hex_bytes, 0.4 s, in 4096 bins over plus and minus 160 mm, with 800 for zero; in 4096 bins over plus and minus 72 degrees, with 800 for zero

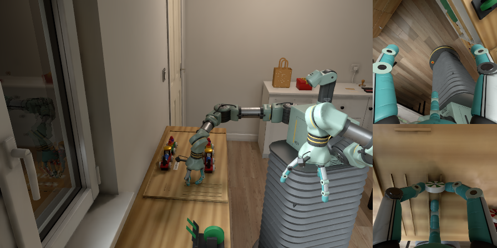R 25 887 1329, -14 99 1, 58 7 81, 40, tips 0 -28 146, 25 15 146, -23 13 146. L 406 566 835, 0 100 0, -96 0 29, 142, tips 0 82 147, 71 -41 147, -71 -41 147. Base. Camera 1697, 0 39 92, 100 0 0

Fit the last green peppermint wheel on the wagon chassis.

8B389F5E07F47E88E1E798008507DF7A77AB7D48667C27D6800800800800800800000800800800800800800800800800800800800
